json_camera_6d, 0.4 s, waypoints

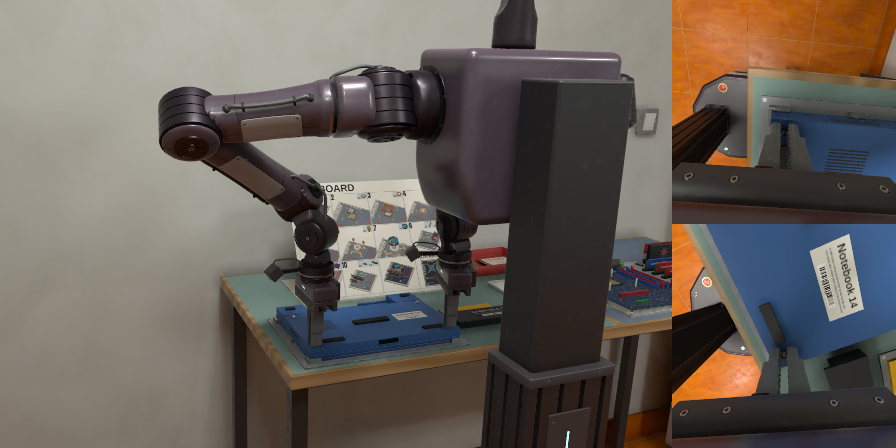R 238 201 1414, -2 97 24, -9 -24 97, 8. L -41 221 1306, -2 97 24, -37 -23 90, 8. Base. Camera 570, 2 -97 -24
{"right": {"position": [0.238, 0.201, 1.414], "rotation": [-0.996, -0.003, -0.090, -0.087, -0.242, 0.966], "gripper": 0.008}, "left": {"position": [-0.041, 0.221, 1.306], "rotation": [-0.928, 0.067, -0.366, -0.371, -0.227, 0.900], "gripper": 0.008}, "base": [0.000, 0.000, 0.000]}

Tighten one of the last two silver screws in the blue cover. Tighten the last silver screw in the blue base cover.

{"right": {"position": [0.238, 0.201, 1.412], "rotation": [-0.930, -0.107, 0.350, 0.366, -0.217, 0.905], "gripper": 0.023}, "left": {"position": [-0.041, 0.221, 1.306], "rotation": [-0.996, -0.042, 0.074, 0.082, -0.233, 0.969], "gripper": 0.023}, "base": [0.000, 0.000, 0.000]}
